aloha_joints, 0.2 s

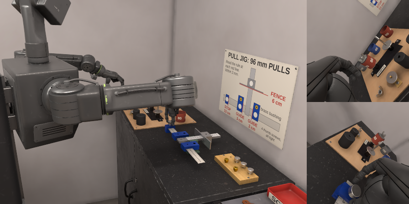R joints 94 23 -109 75 117 -40 -32, 585 -6 82, 0 0 -100, 31 95 0, 14, tips 6 21 105, 19 59 106, 6 38 59, -8 34 53, -18 34 47. L joints 100 90 -104 118 61 -37 18, 513 380 160, 32 12 -94, -90 36 -26, 53, tips 12 -6 104, 20 -72 105, 5 -72 106, -8 -34 56, -18 -33 50. Torso joints 768. Base. Camera -132 -866 561, 55 77 -33, 81 -58 2
[1.742, 1.564, -1.817, 2.060, 1.067, -0.650, 0.314, 0.66, 0.012, -0.006, 0.104, 0.020, -0.072, 0.105, 0.005, -0.072, 0.106, -0.008, -0.034, 0.056, -0.018, -0.033, 0.050, 1.632, 0.393, -1.900, 1.308, 2.049, -0.706, -0.565, 0.18, 0.006, 0.021, 0.105, 0.019, 0.059, 0.106, 0.006, 0.038, 0.059, -0.008, 0.034, 0.053, -0.018, 0.034, 0.047, 0.768, 0.000, 0.000, 0.000]

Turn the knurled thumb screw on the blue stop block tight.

[1.742, 1.564, -1.817, 2.060, 1.068, -0.651, 0.314, 0.66, 0.012, -0.006, 0.104, 0.020, -0.072, 0.105, 0.005, -0.072, 0.106, -0.008, -0.034, 0.056, -0.018, -0.033, 0.050, 1.632, 0.393, -1.900, 1.308, 2.049, -0.706, -0.565, 0.06, -0.002, 0.028, 0.105, 0.027, 0.052, 0.106, 0.006, 0.038, 0.058, -0.008, 0.034, 0.054, -0.018, 0.034, 0.047, 0.768, 0.000, 0.000, 0.001]
